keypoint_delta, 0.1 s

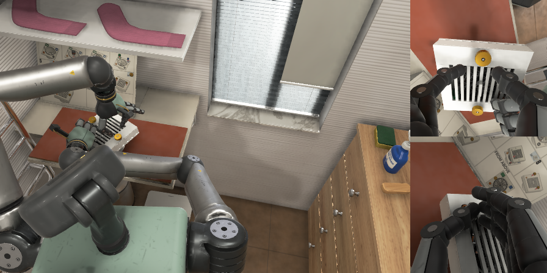R -404 819 696, -23 43 87, 60 -64 48, 0, tips 0 -7 143, 23 1 146, 0 7 148, -23 5 147. L -282 793 679, -1 100 0, -60 0 -80, 34, tips 0 27 145, 23 -103 129, 0 -25 146, -23 -103 129. Base. Camera 944, 2 77 63, 100 -2 0

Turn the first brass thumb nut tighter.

R500503501499501500500501500t500500501i500500500m500496499r500495498 L498506493518500498484500506t500500500i500500500m500500500r500500500 B500500500
